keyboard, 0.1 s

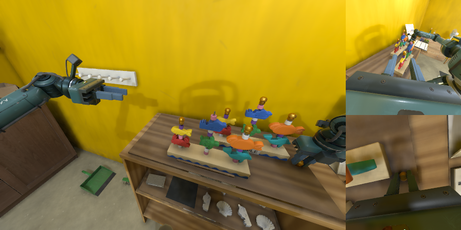R 482 378 282, 8 98 20, 94 -1 -33, 21. L -170 138 361, 99 16 4, 4 1 -100, 34. Base. Camera 410, 0 52 86, 100 0 0

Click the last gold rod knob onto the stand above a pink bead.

R> r9 x20
